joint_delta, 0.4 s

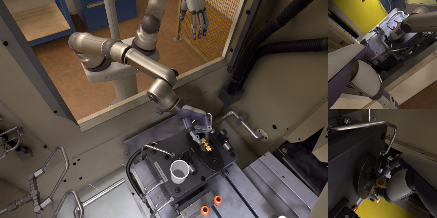R joints -27 67 37 -3 23 -101, 812 68 59, 91 -8 -40, 0 98 -21, 0, tips 17 39 136, 25 78 138, 5 34 92, -11 28 78. L joints -36 -3 97 -38 68 38, 413 212 258, 0 0 -100, -100 0 0, 106, tips 17 12 136, 28 -115 137, 6 -116 138, -18 -116 134. Camera 1066 -246 811, -49 27 -83, 44 90 3

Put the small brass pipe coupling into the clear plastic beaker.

R499500490498509502501t501511497i499489498m500498493r500500492
